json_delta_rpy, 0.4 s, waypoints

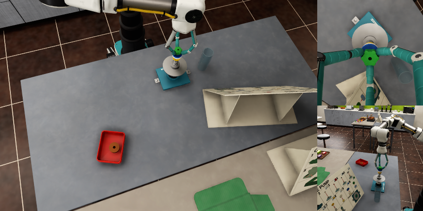R 489 23 1036, 0 0 -100, -18 98 0, 26, tips 0 -20 200, 17 9 200, -17 9 199. Base. Camera 934 -310 1791, -32 19 -93, 43 90 4

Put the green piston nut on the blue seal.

{"arm": {"position": {"x": 0.4, "y": -0.3, "z": 0.0}, "rotation": {"roll": 0.2, "pitch": 0.0, "yaw": 50.1}, "grip": 0.27, "thumb": {"thumb_x": 0.0, "thumb_y": -10.4, "thumb_z": -0.4}, "index": {"index_x": 8.9, "index_y": 5.8, "index_z": -0.7}, "middle": {"middle_x": -8.4, "middle_y": 4.2, "middle_z": 0.0}}, "base": {"forward": 0.0, "left": -0.1, "turn_left": 0.0}}
